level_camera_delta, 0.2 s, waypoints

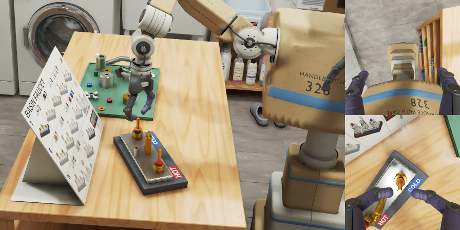R -37 840 1491, 0 100 0, 55 0 84, 30, tips 0 -23 130, 0 23 130. L 517 623 1325, 0 100 0, -99 0 13, 126, tips 0 75 146, 0 -74 147. Base. Camera 1810, 4 48 87, 100 -8 0

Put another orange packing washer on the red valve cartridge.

R494483531500508500501t500500500i500500500 L500500500 B500500500
